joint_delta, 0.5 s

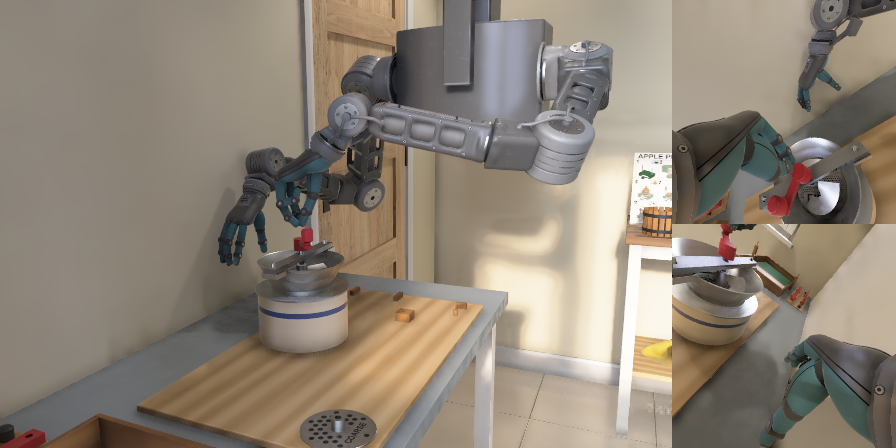R joints -30 10 33 134 35 -75 -15, 332 -413 130, 0 0 -100, 100 0 0, 96, tips 15 -12 123, 21 106 124, 4 106 125, -13 107 122. L joints 64 3 -71 84 67 -64 -13, 460 -202 246, 5 -3 -100, -8 100 -3, 0, tips 15 -42 124, 24 -50 125, 6 -50 125, -10 -40 63. Torso joints 518. Base. Camera 1388 353 449, -87 -45 -19, -45 89 -2

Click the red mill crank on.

L503489503478511482519500t500497499i499502499m500502499r500499497
